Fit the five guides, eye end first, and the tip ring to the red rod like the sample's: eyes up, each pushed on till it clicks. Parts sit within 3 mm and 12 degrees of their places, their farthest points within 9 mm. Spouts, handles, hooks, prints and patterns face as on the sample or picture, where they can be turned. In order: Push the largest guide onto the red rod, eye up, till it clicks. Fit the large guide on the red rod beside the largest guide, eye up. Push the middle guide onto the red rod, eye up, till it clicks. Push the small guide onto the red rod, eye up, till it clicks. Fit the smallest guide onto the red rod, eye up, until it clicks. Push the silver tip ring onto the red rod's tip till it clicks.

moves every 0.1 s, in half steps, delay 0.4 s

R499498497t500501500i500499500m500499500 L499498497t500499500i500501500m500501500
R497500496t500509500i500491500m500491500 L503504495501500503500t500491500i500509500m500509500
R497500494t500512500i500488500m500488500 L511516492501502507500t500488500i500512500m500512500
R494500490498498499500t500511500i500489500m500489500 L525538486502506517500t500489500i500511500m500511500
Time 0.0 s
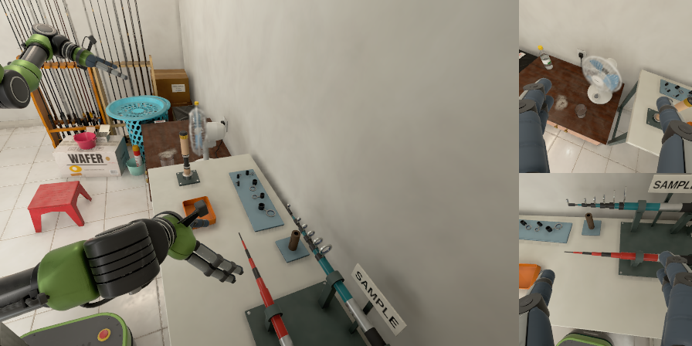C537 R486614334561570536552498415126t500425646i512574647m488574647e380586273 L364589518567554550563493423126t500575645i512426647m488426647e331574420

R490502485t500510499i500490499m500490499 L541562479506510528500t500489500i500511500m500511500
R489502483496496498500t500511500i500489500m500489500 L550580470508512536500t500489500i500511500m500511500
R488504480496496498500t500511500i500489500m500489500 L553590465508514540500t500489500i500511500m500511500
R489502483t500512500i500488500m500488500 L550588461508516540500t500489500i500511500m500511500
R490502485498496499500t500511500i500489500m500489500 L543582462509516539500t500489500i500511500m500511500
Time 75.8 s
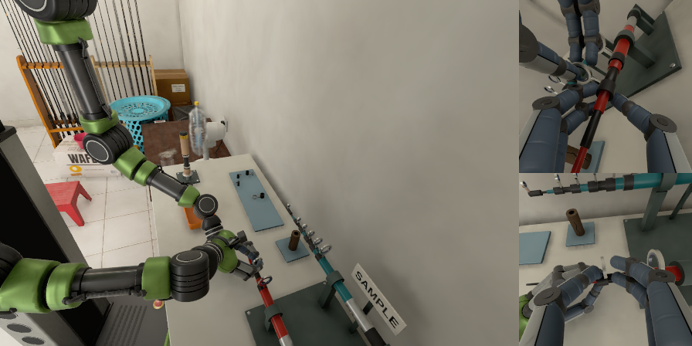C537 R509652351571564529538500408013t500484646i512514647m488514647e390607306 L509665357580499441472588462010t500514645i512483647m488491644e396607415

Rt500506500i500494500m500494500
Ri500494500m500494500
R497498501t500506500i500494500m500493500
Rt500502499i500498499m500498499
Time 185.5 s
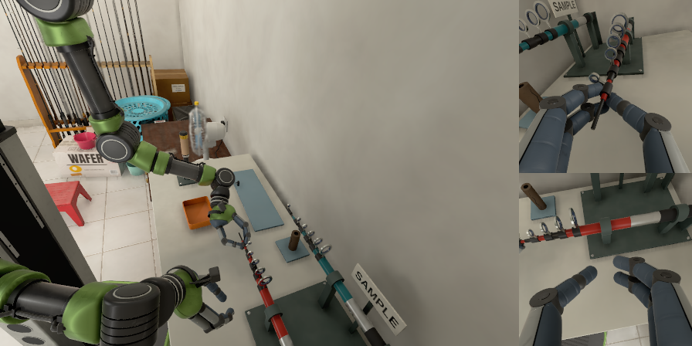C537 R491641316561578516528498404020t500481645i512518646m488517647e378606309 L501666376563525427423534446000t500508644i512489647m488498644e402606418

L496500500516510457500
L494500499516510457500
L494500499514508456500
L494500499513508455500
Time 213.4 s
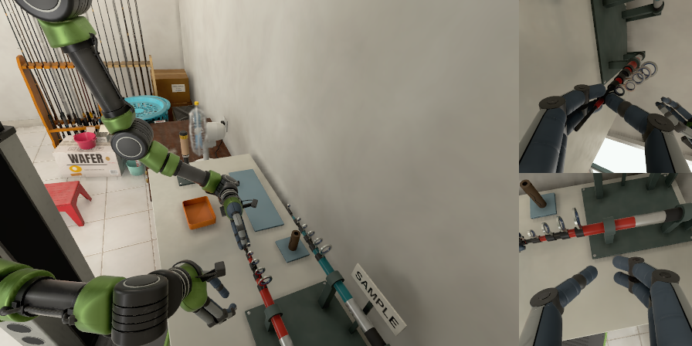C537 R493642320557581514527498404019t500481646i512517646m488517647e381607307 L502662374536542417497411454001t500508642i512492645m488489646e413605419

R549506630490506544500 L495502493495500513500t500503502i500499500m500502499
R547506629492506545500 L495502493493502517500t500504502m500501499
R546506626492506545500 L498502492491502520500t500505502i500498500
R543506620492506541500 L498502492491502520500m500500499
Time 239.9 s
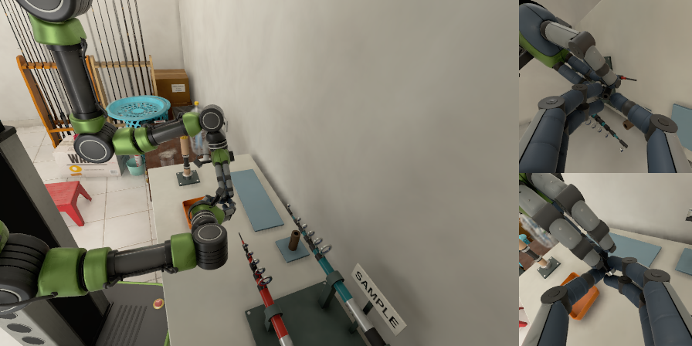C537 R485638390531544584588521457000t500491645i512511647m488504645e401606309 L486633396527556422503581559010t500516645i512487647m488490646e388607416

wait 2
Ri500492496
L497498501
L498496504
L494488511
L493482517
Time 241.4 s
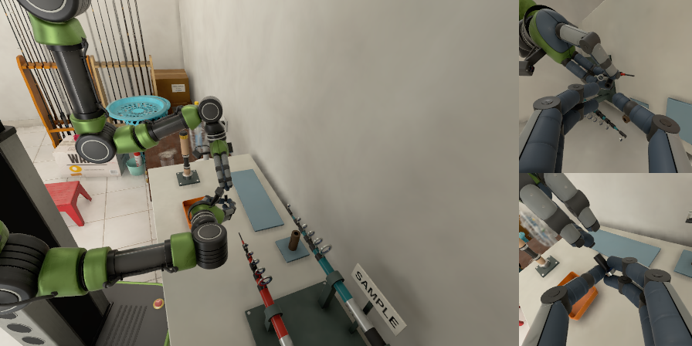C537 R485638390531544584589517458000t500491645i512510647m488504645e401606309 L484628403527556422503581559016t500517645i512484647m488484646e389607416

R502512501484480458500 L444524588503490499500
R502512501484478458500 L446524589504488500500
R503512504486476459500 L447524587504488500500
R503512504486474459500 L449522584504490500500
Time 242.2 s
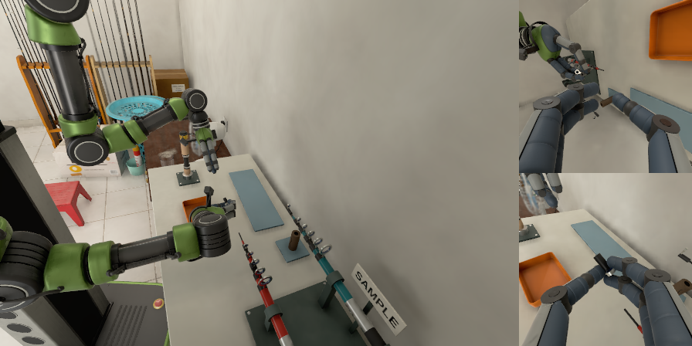C537 R486642392533543584593472477000t500491645i512510647m488504645e403606310 L470632429536558427497579561016t500517645i512484647m488484646e383607411

R504512502486468463500
R504512502486468463500
R504510502485466465500
R504510502485466465500
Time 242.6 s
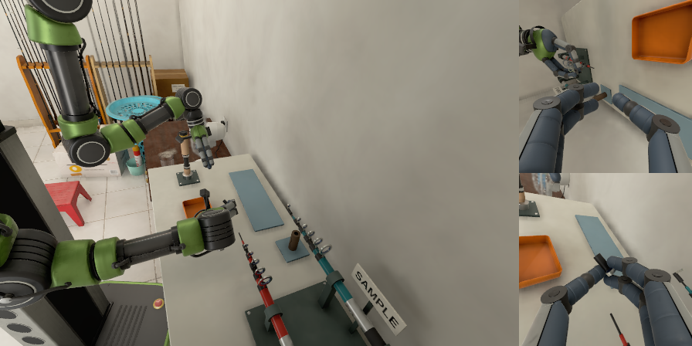C537 R487644392530543585587450494000t500491645i512510647m488504645e405606312 L465635437538558428495579561016t500517645i512484647m488484646e383606409

R504510502487466466500
R504510502486464467500
R505510503486464467500
R505510503485462469500
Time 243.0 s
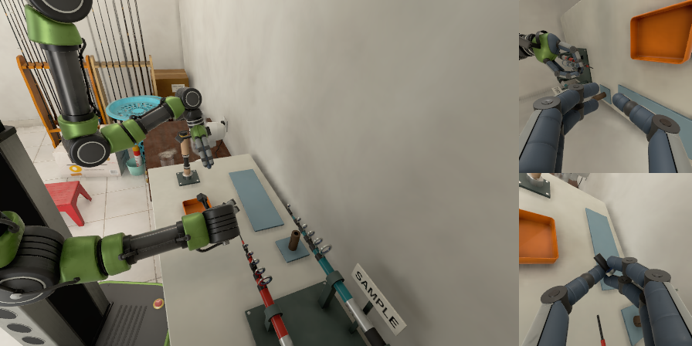C537 R487646393523544587574434514000t500491645i512510647m488504645e407605313 L465635437538559428495579562016t500517645i512484647m488484646e383607409

R505510503485462469500
R504510505485460469500
R503510504484460471500
R503510504484460471500
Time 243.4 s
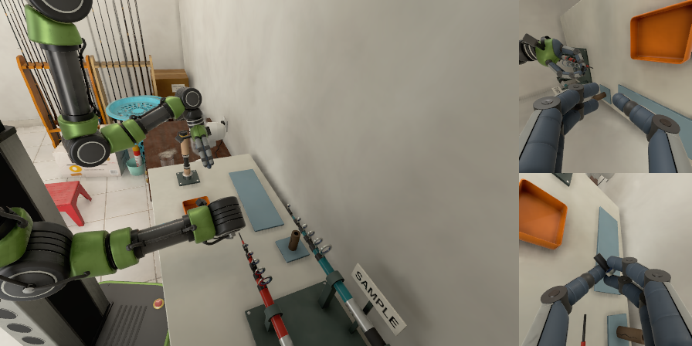C537 R488648393514548587556424532000t500491645i512510647m488504645e411605315 L465635437538559428495579562016t500517645i512484647m488484646e383607409

R504510502483460473500
R504510502484460475500
R505508503484460475500
R505508503483460477500
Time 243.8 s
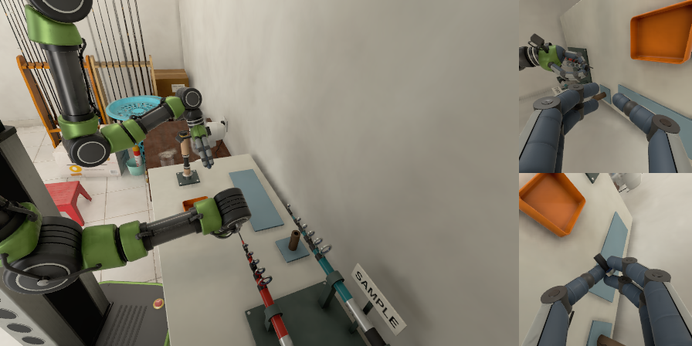C537 R489650394504553584534420549000t500491645i512510647m488504645e414603317 L465635437538559428495579562016t500517645i512484647m488484646e383607409

R505508503483458477500
R504508505481458476500
R503510504480458478500
R503508504480458478500
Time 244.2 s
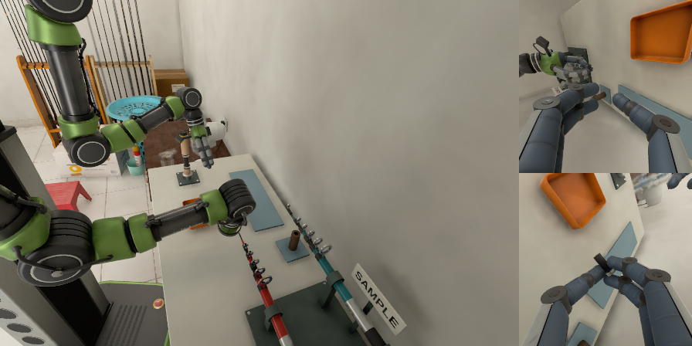C537 R489652394493561579511422562000t500491645i512510647m488504645e418602320 L465635437538559428495579562016t500517645i512484647m488484646e383606409

R503508504481456481500
R504508505481456481500
R504508505478456482500
R503508506478456482500
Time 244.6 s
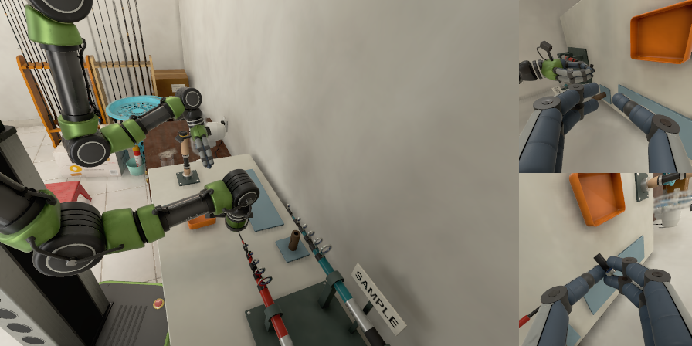C537 R490654395484570569486429569000t500491645i512510647m488504645e422600324 L465635437538559428495579562016t500517645i512484647m488484646e383606409

R502508505478456482500
R502508505477456483500
R503508504476458485500
R503508506476458485500
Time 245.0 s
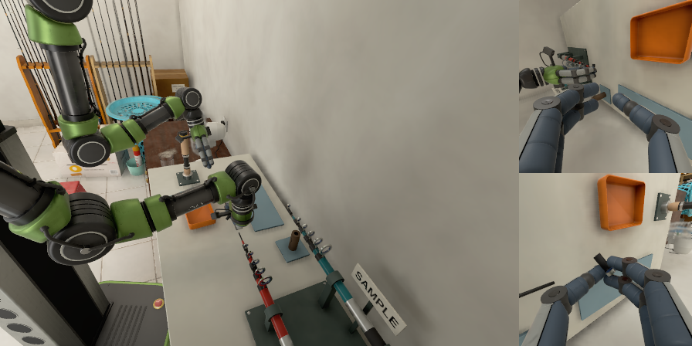C537 R491656395476579556462439570000t500491645i512510647m488504645e425598328 L465635437538559428495579562016t500517645i512484647m488484646e383606409

R504508505476458485500
R502510505476458485500
R502508505475458487500
R500508504475460487500
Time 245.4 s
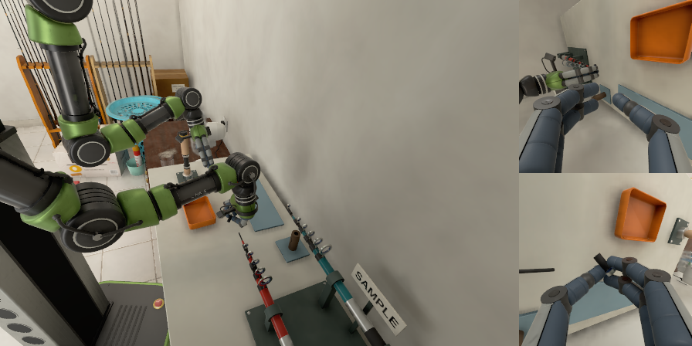C537 R491657396472588539441452565000t500491645i512510647m488504645e427595333 L465635437538559428495579562016t500517645i512484647m488484646e383606409

R502508505473460488500
R500508504474462489500
R500506504480472491500
R499502502
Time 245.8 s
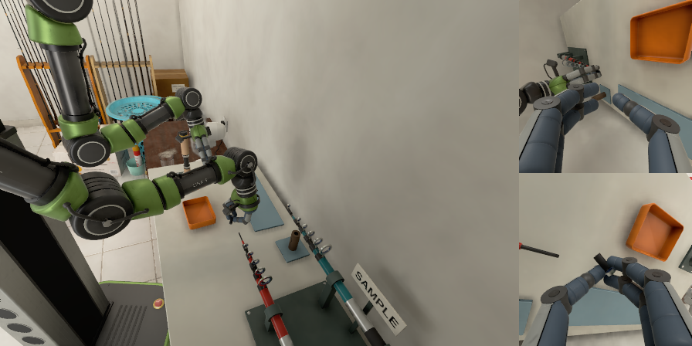C537 R492659397472594520424465555000t500491645i512510647m488504645e429593338 L465635437538559428495579562016t500517645i512484647m488484646e383606409

hold
hold
hold
R499502502493488496500
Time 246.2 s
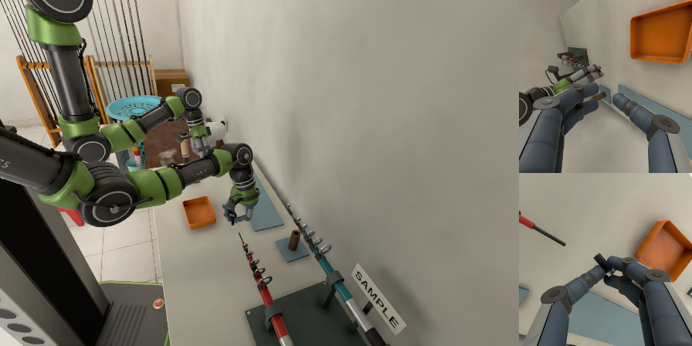C537 R493661397475597502413476543000t500491645i512510647m488504645e430590344 L465635437538559428495579562016t500517645i512484647m488484646e383606409

R499506502483476493500
R500508504475466491500
R502508501473464490500
R505506491477470492500
R509504480483478493500
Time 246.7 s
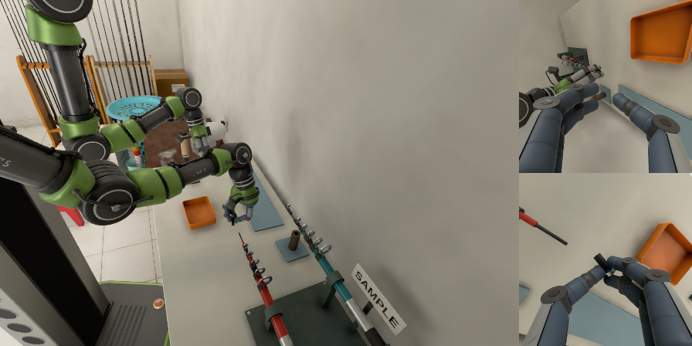C537 R493661397476597500412478541000t500491645i512510647m488504645e430590344 L465635437538559428495579562016t500517645i512484647m488484646e383606409

R510502473490486497500
R507502474 L497498496
R505500482
hold
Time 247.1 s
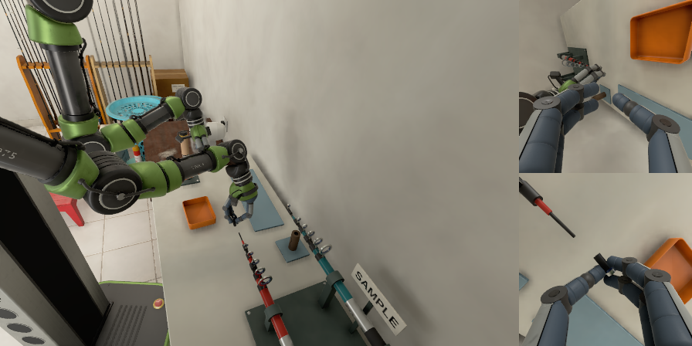C537 R493662397482597483405487527000t500491645i512510647m488504645e430587349 L465635437538559428495579562016t500517645i512484647m488484646e383606409

hold
hold
R500498496498500504500
R501498494496500507500
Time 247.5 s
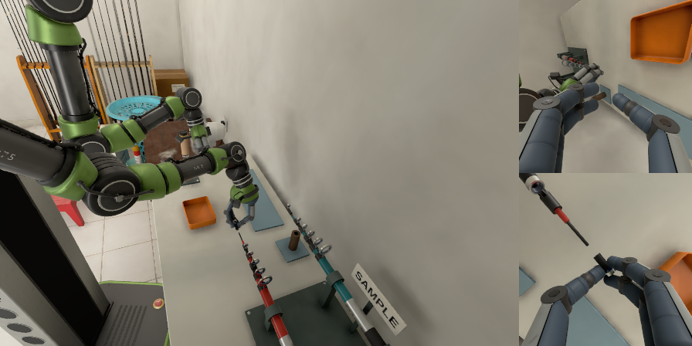C537 R495663394484596478403489521000t500491645i512510647m488504645e429588348 L465635437538559428495579562016t500517645i512484647m488484646e383606409

R503498490493498512500
R504500488493498514500
R505500487493498512500
R503498486
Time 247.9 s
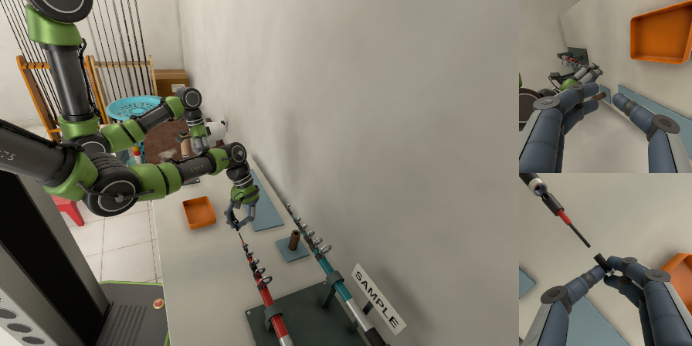C537 R495663393483596477403488521000t500491645i512510647m488504645e430588348 L465635437538559428495579562016t500517645i512484647m488484646e383606409

R503498486
R503498486499500502500
R503498486
R502498488
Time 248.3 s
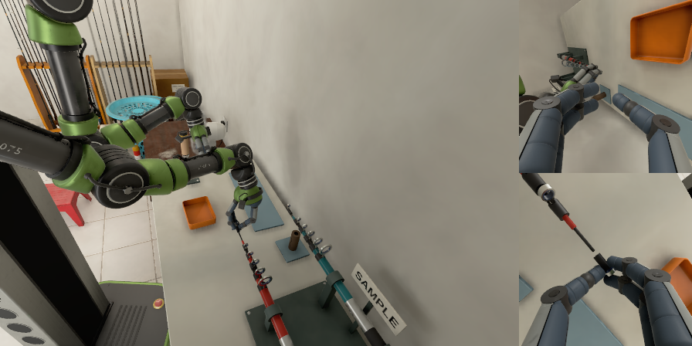C537 R496663392477594473404482521000t500491645i512510647m488504645e433584350 L465635437538559428495579562016t500517645i512484647m488484646e383606409

hold
hold
hold
hold
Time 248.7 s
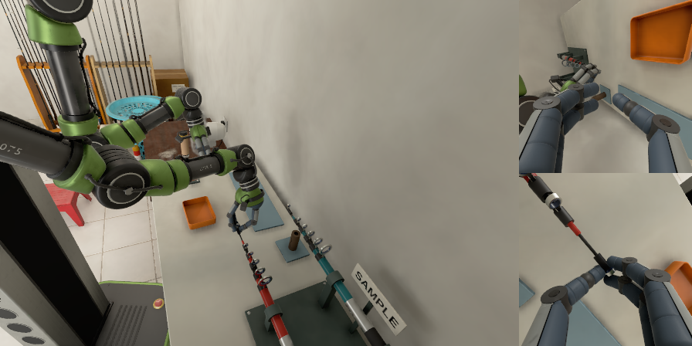C537 R497663390476593473404481521000t500491645i512510647m488504645e434584350 L465635437538559428495579562016t500517645i512484647m488484646e383606409

R499498493
R502498488500498500500
R505498482502496501500
R505498478504492502500
R504498480507486504500
R502498483512478507500
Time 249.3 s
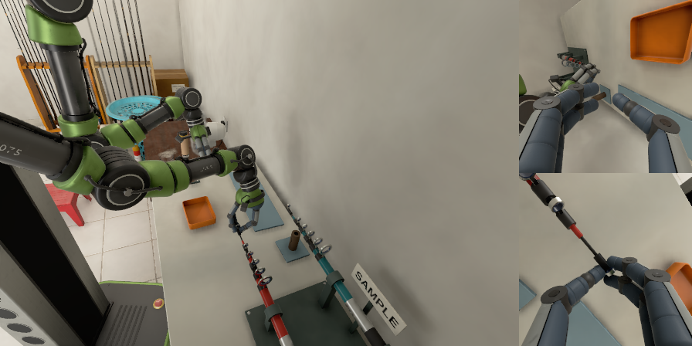C537 R497663389476593473404481521000t500491645i512510647m488504645e434584349 L465635437538559428495579562016t500517645i512484647m488484646e383606409

R501498489516474508500
R499498493518470509500
R499498493519470510500
R500498491518470509500
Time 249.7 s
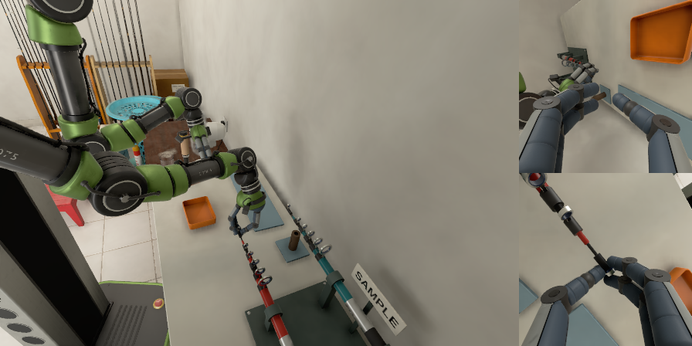C537 R498663386476593473404480517000t500491645i512510647m488504645e433587346 L465635437538559428495579562016t500517645i512484647m488484646e383606409

R500498491515476506500
R500498491512484504500
hold
hold
